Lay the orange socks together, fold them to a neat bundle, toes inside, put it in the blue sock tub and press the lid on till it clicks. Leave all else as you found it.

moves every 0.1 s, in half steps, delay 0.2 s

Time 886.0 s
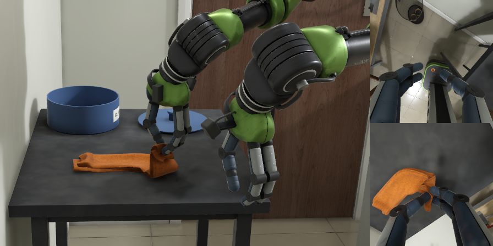C518 R489608536500600500587500450000t500491645i512505646m488506647e558529591 L521598466500600500451500587033t500526645i512476646m488476647e601531498

R439534535500468502500t500507497i500496498m500493497
R452546529498476502500t500497499i500505499m500504498
R463546521498484502500t500487500i500515500m500515499
R472536515t500484500i500518500m500518499
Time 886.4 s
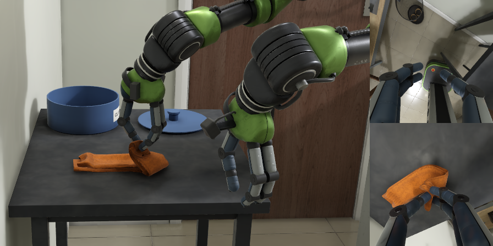C518 R476611543501600501595500468000t500491645i512505646m488506647e554529592 L521598466500600500451500587033t500526645i512476646m488476647e601531498

R475522510t500486501i500516501m500516501
R475514510i500509500
R467506510m500503500
R459500511t500499500i500501500m500501500
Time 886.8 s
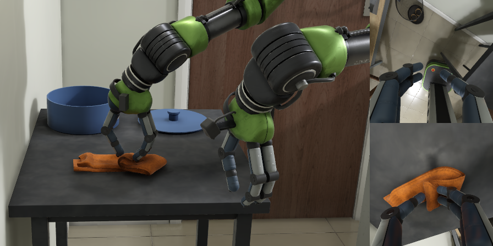C518 R471617546500600500597500475027t500477645i512521646m488521646e550528591 L521598466500600500451500587033t500526645i512476646m488476647e601531498

R454494514
R454486514
R464472512
R477454506
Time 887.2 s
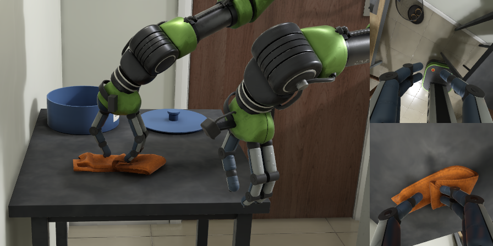C518 R464618547500600500597500475033t500474645i512525646m488524647e545526589 L521598466500600500451500587033t500526645i512476646m488476647e601531498

R502446502500498500500
R532450498
R561462491500496500500t500497500i500503500m500504500
R583474488500494500500
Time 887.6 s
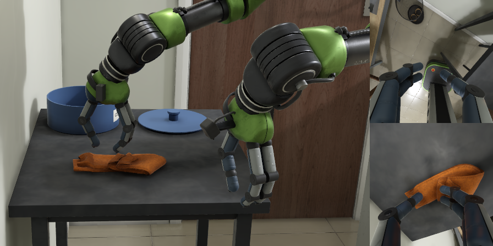C518 R460612549500600500597500475033t500474645i512525646m488524647e544526590 L521598466500600500451500587033t500526645i512476646m488476647e601531498

R595482485500494500500m500503500
R599484485502494500500
R589488487
R571490490500496500500
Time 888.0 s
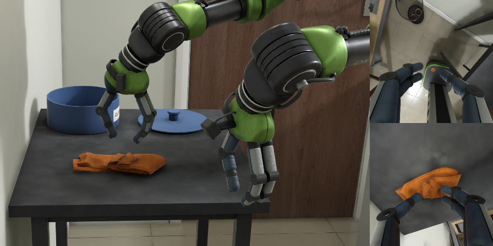C518 R471607547499600500597500478039t500472645i512527646m488528647e555529594 L521598466500600500451500587033t500526645i512476646m488476647e601531498

R548494494
hold
hold
hold
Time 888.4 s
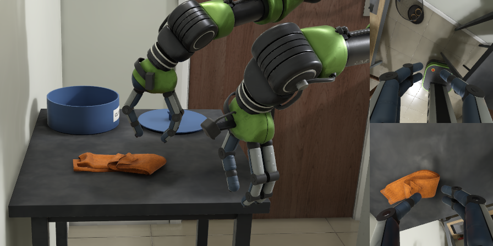C518 R484605545499600500598501480039t500471645i512528646m488528647e563531599 L521598466500600500451500587033t500526645i512476646m488476647e601531498

hold
R502512502
R503528504
R505552505
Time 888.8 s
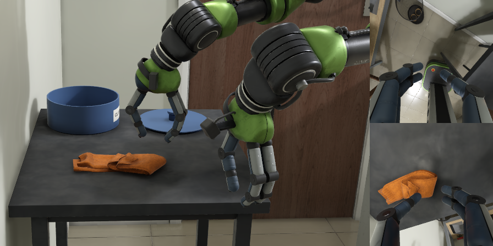C518 R485605544499600500598501480039t500471645i512528646m488528647e563531600 L521598466500600500451500587033t500526645i512476646m488476647e601531498

R503566506
R503568506
R503558504
R503544504
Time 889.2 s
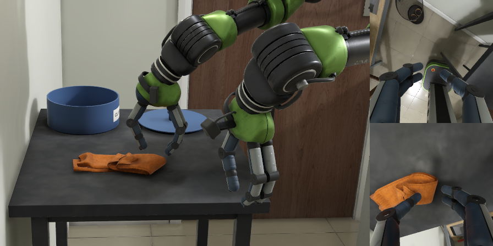C518 R485614545500600500598500480039t500471645i512528646m488528647e562531599 L521598466500600500451500587033t500526645i512476646m488476647e601531498

R505534503t500504500i500496500m500495500
R502522502t500505500i500495500
R500514502t500505500m500495500
Rt500505500i500495500m500495500
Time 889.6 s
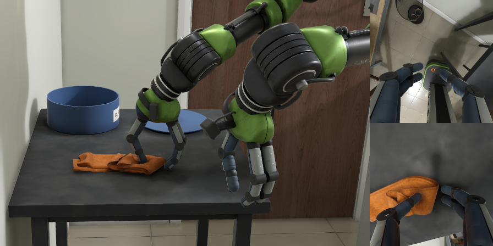C518 R485621545499600500598501480036t500473645i512526646m488526647e560530596 L521598466500600500451500587033t500526645i512476646m488476647e601531498

R501510504t500499500i500495500m500495500
R499510504t500499500m500495500
Ri500495500m500495500
R499508504i500495500m500495500
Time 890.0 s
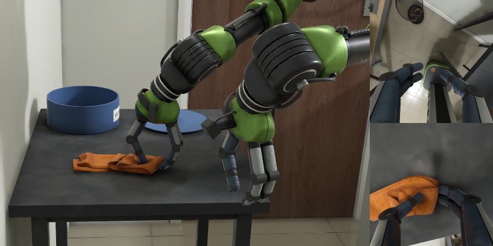C518 R484621545498600500598502480028t500475645i512520646m488520647e559530596 L521598466500600500451500587033t500526645i512476646m488476647e601531498

R499508504i500495500m500495500
R497508505i500495500m500495500
R497508505i500495500m500494500
R497508505i500495500m500494500
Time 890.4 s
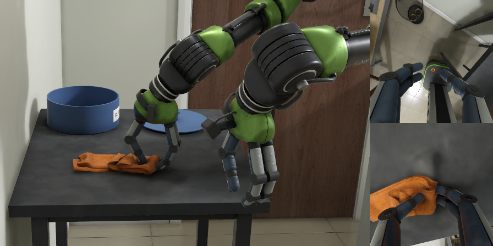C518 R484621545498600500598502480021t500477644i512516647m488515647e559530596 L521598466500600500451500587033t500526645i512476646m488476647e601531498

R497508505i500495500m500494500
R497508505i500495500m500494500
R497508505t500495502i500494500m500494500
R497508505i500494500m500493499
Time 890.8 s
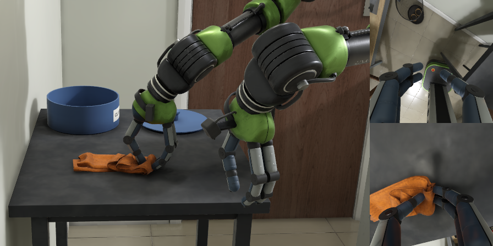C518 R483621545498600500598502480014t500478644i512511647m488509647e558530595 L521598466500600500451500587033t500526645i512476646m488476647e601531498

Ri500494500m500493499
R499508504i500494499
Rt500498502i500498499m500498499
Rt500502501i500496498m500496498
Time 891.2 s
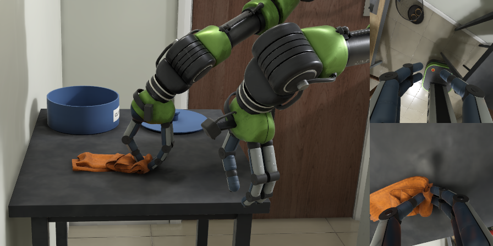C518 R482621545498600500598502480009t500478644i512505647m488503647e558530595 L521598466500600500451500587033t500526645i512476646m488476647e601531498

Rt500505500i500494497m500493497
Rt500506499i500493497m500492497
Ri500493497m500492497
hold
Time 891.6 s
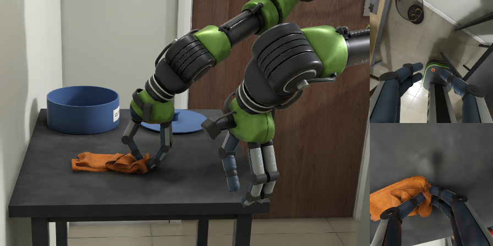C518 R482621545498600500598502480005t500480644i512503646m488502647e558530595 L521598466500600500451500587033t500526645i512476646m488476647e601531498

R501502504500498498500
R497490505500494498500i500494497
R484474503500488498500
R466454502500482498500t500505499
R447442501500478498500i500494498
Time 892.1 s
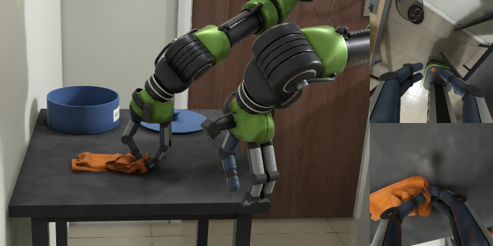C518 R482621546499600500598501481004t500480644i512502646m488501647e558530595 L521598466500600500451500587033t500526645i512476646m488476647e601531498

R434442503500478500500m500494497
R423450503500478500500
R415458503500478500500
R411472503500478500500t500506498
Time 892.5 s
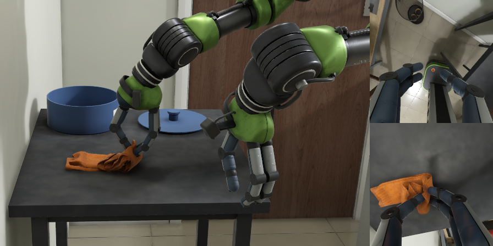C518 R474613546500600500600500492003t500480644i512501646m488500646e556530595 L521598466500600500451500587033t500526645i512476646m488476647e601531498

R407484504500478500500m500494497
R411500503500478500500t500505499i500498498m500497498
R417516502500480502500t500499500i500509500m500509500
R431526502500484502500t500493501i500518501m500523501
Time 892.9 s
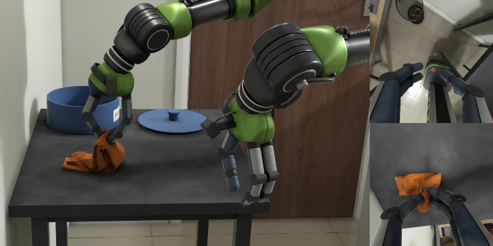C518 R460608546500600500600500505003t500480644i512501646m488500646e547527592 L521598466500600500451500587033t500526645i512476646m488476647e601531498

R449528501500488502500t500491501i500521500m500527500
R465520500t500492501i500521501
R476508500
R482490499t500497500i500509500m500506500
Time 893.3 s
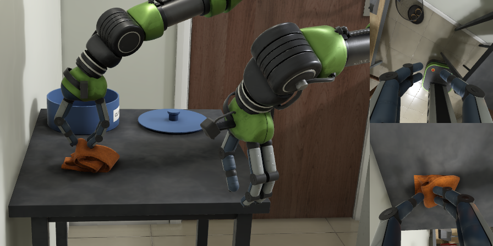C518 R447612546500600501599500515023t500475645i512515646m488517647e534521587 L521598466500600500451500587033t500526645i512476646m488476647e601531498

R488472500t500490500i500512500m500511500
R496454501t500482500i500519500m500518500
R508440501t500476500i500525500m500525500
R527438501t500474500i500526500m500528500
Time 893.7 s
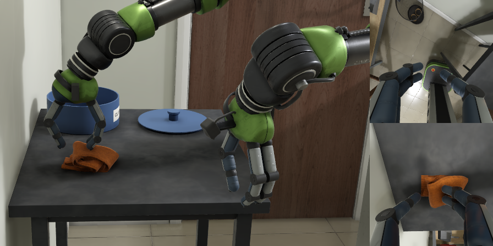C518 R443612546500600501599500516044t500469645i512530647m488530646e530519586 L521598466500600500451500587033t500526645i512476646m488476647e601531498

R549446504500502500500t500479500i500521500m500523500
R560458504t500486500i500514500
R556472505i500507499
R541482503
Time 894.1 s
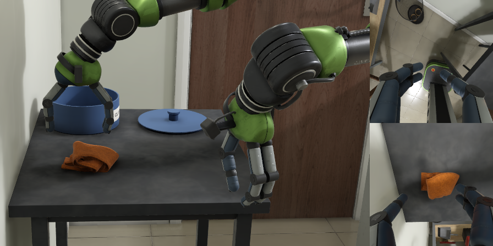C518 R446602546499600500599501516102t500440646i512559647m488560647e537523589 L521598466500600500451500587033t500526645i512476646m488476647e601531498

hold
hold
hold
hold
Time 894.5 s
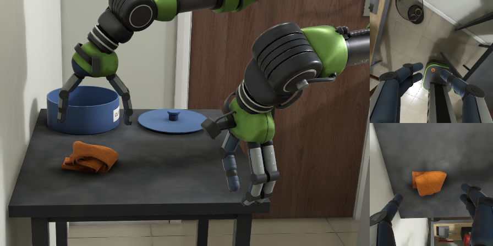C518 R454599546499600500599501515115t500433646i512566647m488566647e545526592 L521598466500600500451500587033t500526645i512476646m488476647e601531498

hold
R498512502t500497500i500503500m500503500
R494528503t500495500i500505500m500505500
R489552504500500498500
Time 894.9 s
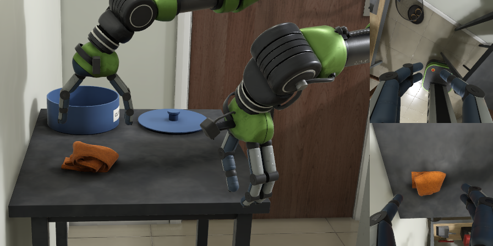C518 R454599546499600501599500515115t500433646i512566646m488566647e545526592 L521598466500600500451500587033t500526645i512476646m488476647e601531498

R485570505
R485582505
R490586504
R496576503
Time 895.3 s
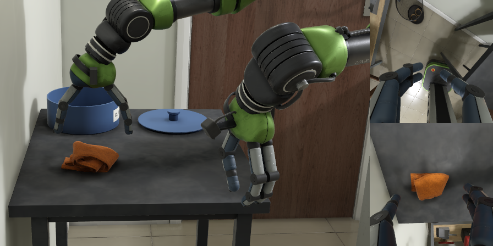C518 R452606547500600501599500515125t500428646i512571646m488571647e541525590 L521598466500600500451500587033t500526645i512476646m488476647e601531498

R500562502t500504500i500495500m500496500
R502542502t500511500i500487500m500489500
R502526502t500511500m500489500
Rt500511499i500488500m500489499
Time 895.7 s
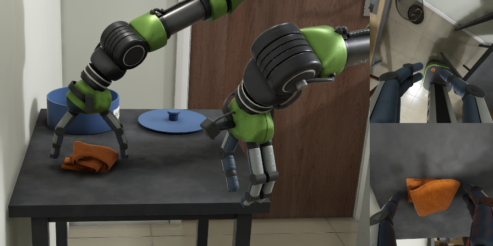C518 R450619547501600501599499515124t500429646i512570646m488570647e534521587 L521598466500600500451500587033t500526645i512476646m488476647e601531498

Rt500510499i500488500m500490499
Rt500511500i500488500m500488500
Rt500512500i500487500m500487500
Rt500513500i500487500m500487500
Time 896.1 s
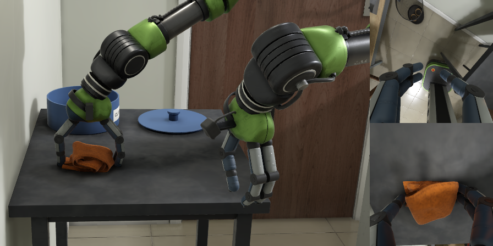C518 R450623547501600500599499515096t500443645i512555646m488557646e531519585 L521598466500600500451500587033t500526645i512476646m488476647e601531498

Rt500512500i500487500m500487500
Rt500512500i500487500m500487500
R502500502t500512500i500488500m500488500
Rt500512500i500488500m500488500
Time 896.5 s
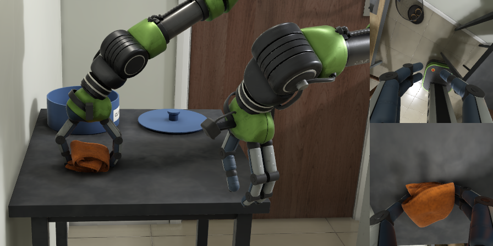C518 R450622547501600500599499515069t500457645i512543646m488544646e531519585 L521598466500600500451500587033t500526645i512476646m488476647e601531498

Rt500512500i500488500m500488500
Rt500512500i500488500m500488500
Rt500512500i500489500m500489500
Rt500512500i500489500m500489500
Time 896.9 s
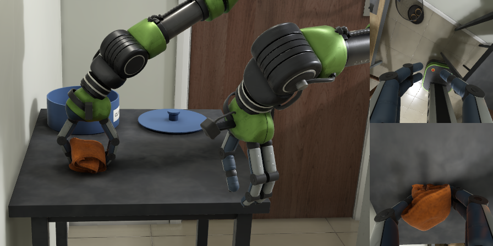C518 R450622547500600500599500515043t500469646i512529646m488530646e531519585 L521598466500600500451500587033t500526645i512476646m488476647e601531498

Rt500513500i500488500m500489500
Rt500503499i500499500m500499500
Rt500507497i500495498m500495498
Rt500512495i500491497m500492497
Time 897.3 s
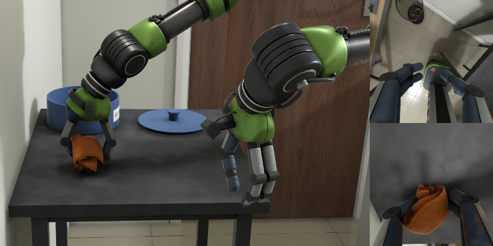C518 R450622547500600500599500515020t500481646i512517647m488518647e531519585 L521598466500600500451500587033t500526645i512476646m488476647e601531498

Rt500513495i500490497m500490497
Rt500510497
hold
hold
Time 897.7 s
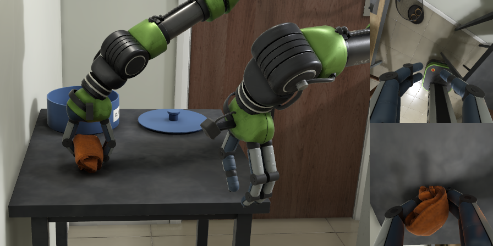C518 R450622547500600500599500515011t500487644i512514646m488515645e531519585 L521598466500600500451500587033t500526645i512476646m488476647e601531498

R502494502
R502484502
R501466506
R499448508
R499428518
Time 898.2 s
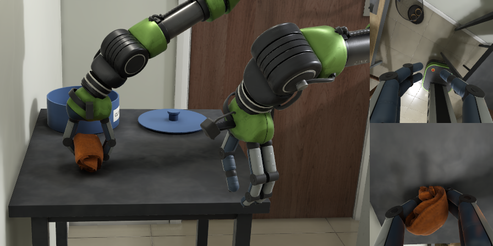C518 R450621547500600500599500515010t500487644i512514646m488514645e532520585 L521598466500600500451500587033t500526645i512476646m488476647e601531498

R498412525
R495406539500504500500
R491408554500510500500
R487424575500520500500
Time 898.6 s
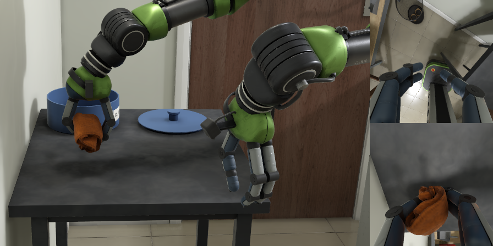C518 R450610550500600500599500515010t500487644i512514646m488514645e538524590 L521598466500600500451500587033t500526645i512476646m488476647e601531498

R482442596500530500500
R478462616500540500500
R476478630500550500500
R473488639500556500500
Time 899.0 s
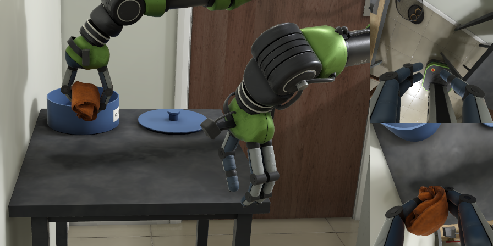C518 R447598562500600500600500503010t500487644i512514646m488514645e543526596 L521598466500600500451500587033t500526645i512476646m488476647e601531498

R472492643502558500500
R472494645502558500500
R472494643502556500500
R474494632500552502500
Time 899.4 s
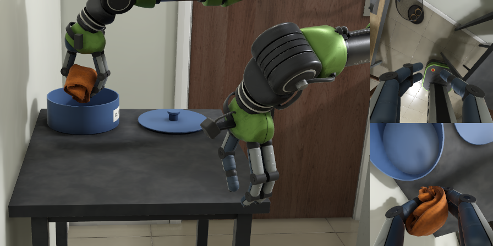C518 R443595585500600500596500472010t500487644i512513646m488514645e543527600 L521598466500600500451500587033t500526645i512476646m488476647e601531498

R478494616502546502500
R483496590502536502500
R491496565502526500500
R494496538502516500500
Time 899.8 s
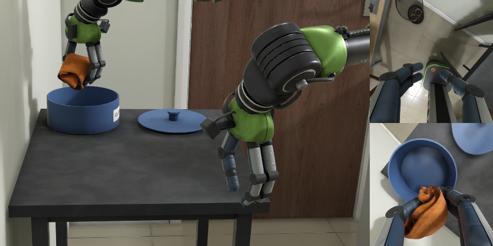C518 R438595606500600500584500446009t500487644i512513646m488514645e539526605 L521598466500600500451500587033t500526645i512476646m488476647e601531498

hold
hold
hold
hold
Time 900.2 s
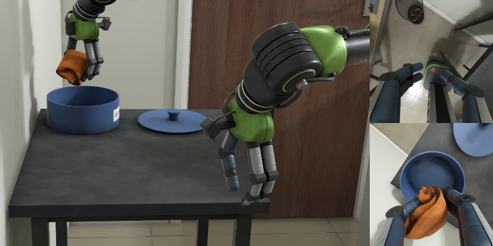C518 R437595613500600500579500438009t500487644i512513646m488514645e537525606 L521598466500600500451500587033t500526645i512476646m488476647e601531498

hold
hold
hold
R504498497
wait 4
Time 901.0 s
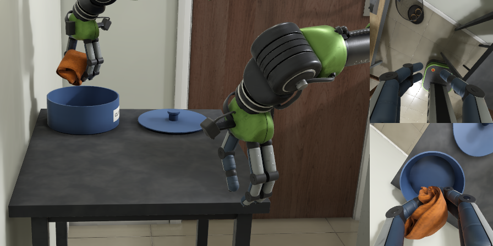C518 R437595612500600501579500438009t500487644i512513646m488514645e537525606 L521598466500600500451500587033t500526645i512476646m488476647e601531498

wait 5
R505508505
R510522508
R514542512
R516560511
R514574508
